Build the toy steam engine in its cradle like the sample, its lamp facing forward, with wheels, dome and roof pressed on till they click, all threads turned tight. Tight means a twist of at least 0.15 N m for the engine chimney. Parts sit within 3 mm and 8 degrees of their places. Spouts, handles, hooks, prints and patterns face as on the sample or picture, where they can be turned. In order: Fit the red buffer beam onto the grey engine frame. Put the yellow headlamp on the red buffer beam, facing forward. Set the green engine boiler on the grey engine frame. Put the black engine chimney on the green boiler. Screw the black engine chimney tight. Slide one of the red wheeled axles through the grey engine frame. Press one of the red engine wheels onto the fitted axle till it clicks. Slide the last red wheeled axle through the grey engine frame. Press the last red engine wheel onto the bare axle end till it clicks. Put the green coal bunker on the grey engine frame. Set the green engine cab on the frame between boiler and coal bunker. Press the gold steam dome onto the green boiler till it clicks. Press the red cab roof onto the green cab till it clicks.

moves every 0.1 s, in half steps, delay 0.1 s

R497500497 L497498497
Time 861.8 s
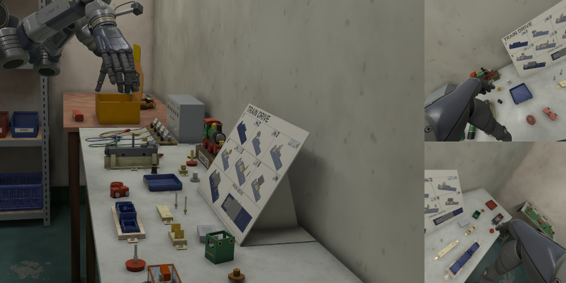C513 R450545575505600508552504415096t515488623i521606624m504606625r487607622l472604602e367531612 L433559656504600491409500459096t515512623i521394624m504394625r487393622l472396602e365544705

R497506497 L497504497
R497518497e503518500 L499518499e500520500
R499532496e504534501 L499532499e503534500
R500536497e504538501 L500536497e503538500
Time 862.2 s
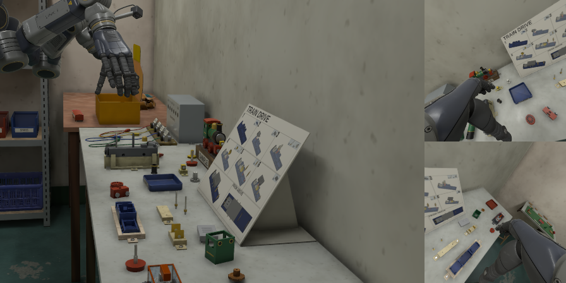C513 R449549575505600508552504415096t515488623i521606624m504606625r487607622l472604602e366533611 L433562656504600491409500459096t515512623i521394624m504394625r487393622l472396602e364546705

R499528499e503528500 L500528497e503530500
R497514497 L497514497
hold
R497498497
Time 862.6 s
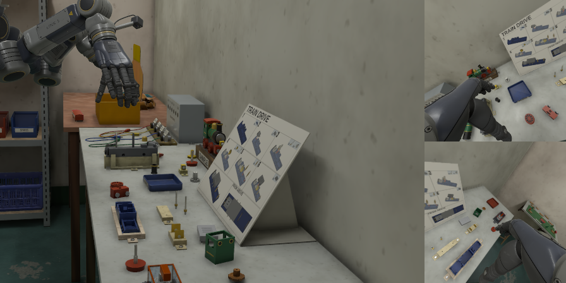C513 R450554575504600508552504415096t515488623i521606624m504606625r487607622l472604602e366539612 L433567656504600491409500459096t515512623i521394624m504394625r487393622l472396602e365553705

hold
hold
R500500497
R501498496
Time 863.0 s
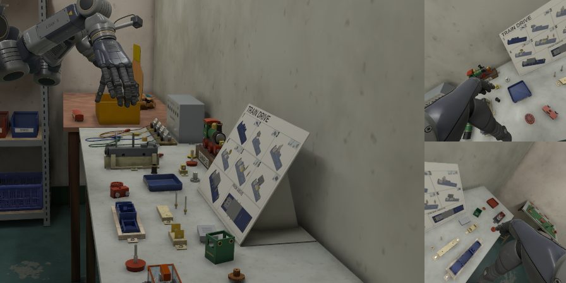C513 R449553575505600508552504415096t515488623i521606624m504606625r487607622l472604602e366539612 L433567656504600491409500459096t515512623i521394624m504394625r487393622l472396602e364553705

R506492494501500496500
R514484491500500492500e515510495
R521476487500498489500e525516491
R528470485500498486500e534516488
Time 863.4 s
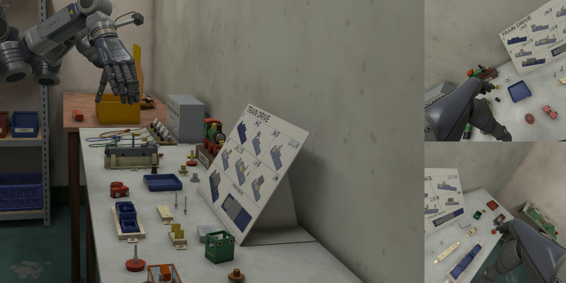C513 R452551574509599508553502415096t515488623i521606624m504606625r487607622l472604602e368539611 L433567656504600491409500459096t515512623i521394624m504394625r487393622l472396602e364553705

R536462482498498482500e539520485 L500498497
R541454481495496479500e546524481
R542446479494492477500e550524476
R543442478492492476500e553530471
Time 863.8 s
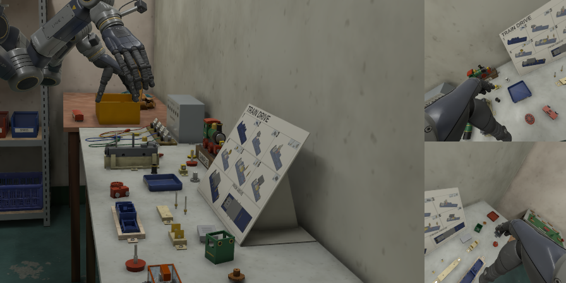C513 R461542570522597506555492417096t515488623i521606624m504606625r487607622l472604602e376544608 L433567656504600491409500459096t515512623i521394624m504394625r487393622l472396602e365553705

R543440478488490475500e559532462
R542440479485488475500e560534455
R541442484481486476500e560534449
R538448489477484478500e558536442
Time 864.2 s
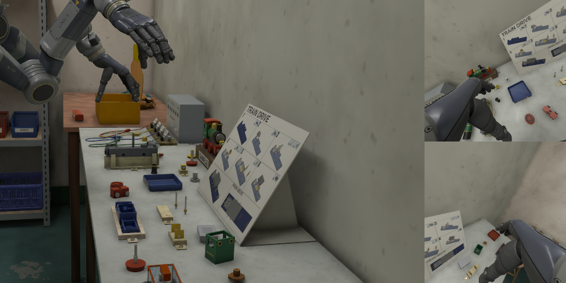C513 R472528566539592498558473423096t515488623i521606624m504606625r487607622l472604602e389550599 L433567656504600491409500459096t515512623i521394624m504394625r487393622l472396602e364553705

R535456495474480481500e555538434
R534468502470478485500e551536427
R530482506466478489500e545536421
R528500511466478495500e539536419
